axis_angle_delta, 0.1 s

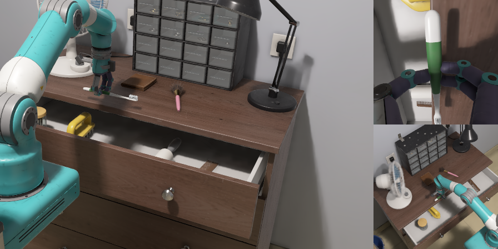R 567 80 883, 0 0 -100, 100 6 0, 8, tips 0 -12 107, 10 11 108, -10 10 108. Camera -600 -616 1463, 85 29 -44, 36 -93 8

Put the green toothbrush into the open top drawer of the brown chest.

position: -0.6 -0.5 1.4; rotation: -0.37 0.93 0.02 0.2; gripper: 0.0; thumb: 0.0 1.3 -0.8; index: 0.0 -1.1 -0.6; middle: 0.0 -1.1 -0.6
